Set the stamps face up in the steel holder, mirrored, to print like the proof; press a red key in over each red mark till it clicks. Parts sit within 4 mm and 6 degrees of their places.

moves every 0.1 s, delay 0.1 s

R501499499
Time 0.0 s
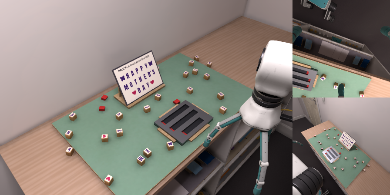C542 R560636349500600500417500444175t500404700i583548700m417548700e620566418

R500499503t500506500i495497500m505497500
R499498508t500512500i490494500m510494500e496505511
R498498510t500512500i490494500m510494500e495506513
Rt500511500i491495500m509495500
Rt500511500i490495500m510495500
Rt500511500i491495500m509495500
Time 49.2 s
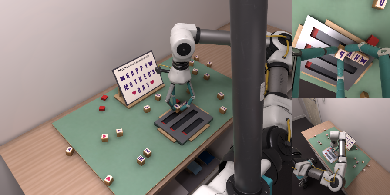C542 R527676437502600501573498569021t500485697i515506698m483508698e613613447

R500511499m514497496e500503501
R500510499e502502500
R500507499
R501505499i487498497
R501503500
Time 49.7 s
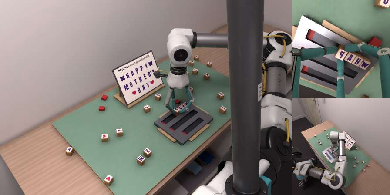C542 R527681438504600502573496568020t500485697i515506698m483508698e612613447

R502502501
Ri486497496m513496496
hold
hold
hold
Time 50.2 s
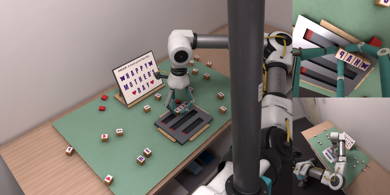C542 R528682438504600502573496568020t500485697i515507699m483508698e613614447

Rt500501500i493499498m507498498
Rt500501500i500500501m501500500
Rt500499500i501501500m499501500
Rt500498500i501501500m499501500
Rt500498500i501501500m498501500
Rt500497500i502502500m498502500
Rt500497500i503502500m497502500
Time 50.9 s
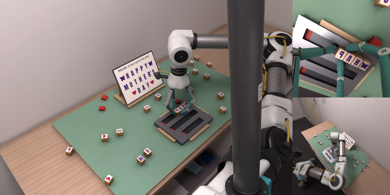C542 R528682438504600502573496568025t500483697i517507699m481508699e613614447

Rt500496501i504503500m498502500
Rt500495501i503503500m498502500
Rt500495501i502503500m499502500
R500496498t500496501
R500493498
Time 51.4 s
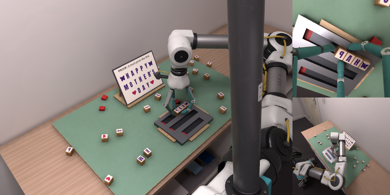C542 R528682438504600502573496568036t500476698i522512699m478512699e613614447

R499488498t500499501m500501501
R500484498
R495483496500497500500
R486484492499492500500
R469486485499482500500
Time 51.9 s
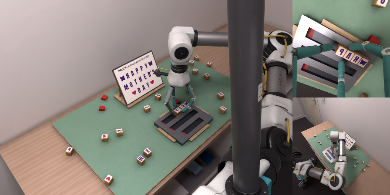C542 R528678438504600502573496569039t500474700i522512699m478513700e612612447

R449489475498470500500e448482506
R432493467497460500500e431480506
R421496462497453500500e415483503
R416498459497450499500e410488500
R415499458497448499500e406493494
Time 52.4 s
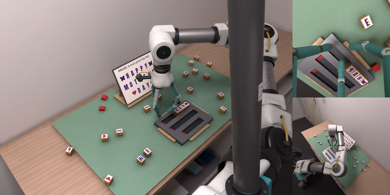C542 R509674429504600500541498591039t500474700i522512699m478513700e592605449

R414499457497448498500e403499487
R414499457497448498500e403502480
R414500457497448498500e405505473
R414500457498448498500e407507465
R415499456498448498500e409509457
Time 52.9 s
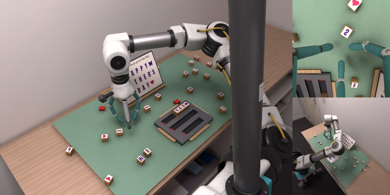C542 R475674414508600500473502596039t500474700i522512699m478513700e553603443

R414499455499448498500
R415502456500448497500
R417508457501449498500
R427513461501455498500
R443516469501464499500
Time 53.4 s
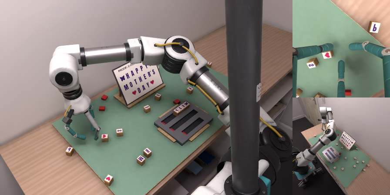C542 R442675398511599505418506557039t500474700i522512699m478513700e519607423

R462514479501475499500
R480509489
hold
hold
hold
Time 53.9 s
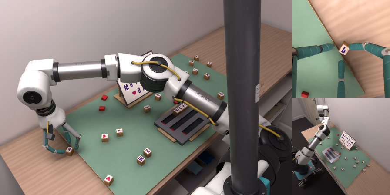C542 R427680391511599509404508527039t500474700i522512699m478513700e505613409

hold
R500491500500507500500
R500483500500516500500
R499481500499531500500
R499484501499544500500
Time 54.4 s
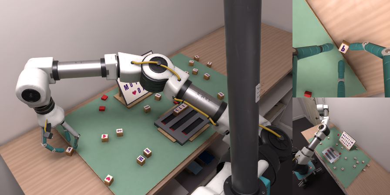C542 R426677391511599508407508535039t500474700i522512699m478513700e505612408

R500490502498555499500
R500495503498560499500
R501497502498563499500e502505506
R501498502498564500500
R501498502499565500500
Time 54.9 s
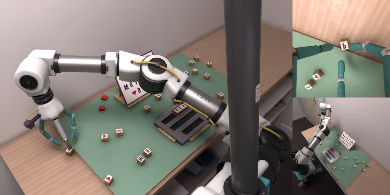C542 R426674391514599496454510588039t500474700i522512699m478513700e504613408

R502499502499565501500
R502500501498565501500
R503499500498565501500
R503499500498565501500
R503499499499565502500e524488522
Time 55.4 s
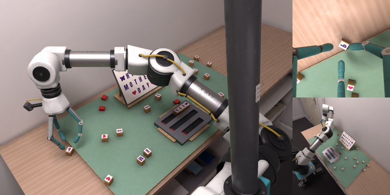C542 R426674391504599486537512592039t500474700i522512699m478513700e510612417

R503499499499565502500
R504499498500565502500
R503499497499565502500
R503499497500565502500
R502499497500565502500
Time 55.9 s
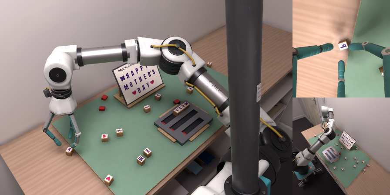C542 R426674391489599488594514531039t500474700i522512699m478513700e520606424

R502499496500565501500e508473490
R501499496501565501500
R500499495501565501500
R499499495502565501500
R498499495502565501500
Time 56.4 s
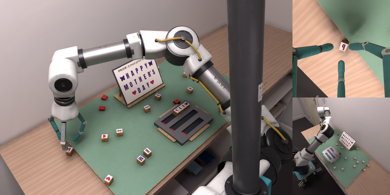C542 R426674391483599503584516449039t500474700i522512699m478513700e523595420

R498499496502565500500
R498500496502565500500
R497505497502564500500
R496511498502561500500
R497516498502550500500e476514479
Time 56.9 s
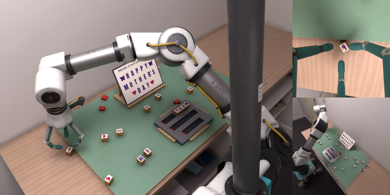C542 R426675391492598517516518403039t500474700i522512699m478513700e517589407

R498517499502538499500e481517487
R499513499501523499500
R500507499501512500500
hold
hold
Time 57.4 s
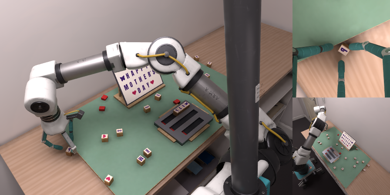C542 R426680392500598520475519405039t500474700i522512699m478513700e511592401

hold
hold
R501506499e495511506
R501512499e493517509
R501517499
R500517499
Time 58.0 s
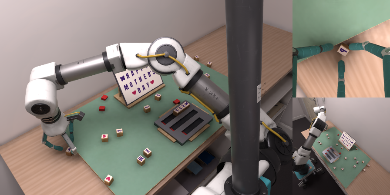C542 R426682391500598520475520405039t500474700i522512699m478513700e510594402

R500511499
R501505498501500500500
R501501499
hold
hold
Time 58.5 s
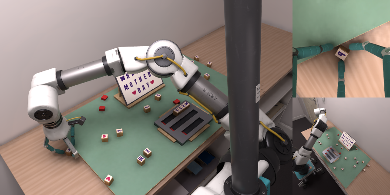C542 R426686392500598521475520405039t500474700i522512699m478513700e509596403

hold
Rt500506500i496498501m505497500
Rt500511500i491495501m510494500
Rt500507500i494497500m505497500
Rt500505499i493496498m507496498
Rt500508497i489494496m512494496
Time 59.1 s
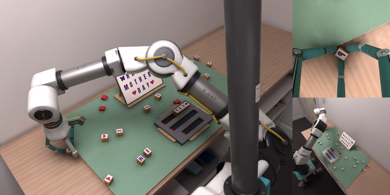C542 R426686392500598521475520405023t500483700i516509700m484509700e509596403

Rt500511496i486492494m515492494
Rt500509497i486493495
hold
R500498498t500506498i486495495m514493495
R500496498m514494495
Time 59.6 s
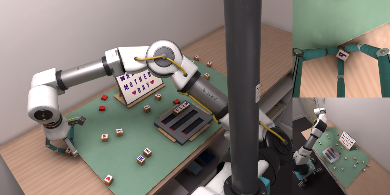C542 R426686392500598521475520405016t500488698i514506699m486507699e509596403

R500491499
R500485499
R505476501500498500500
R514465504500493500500i485496495m515494495
R530462510500484500500
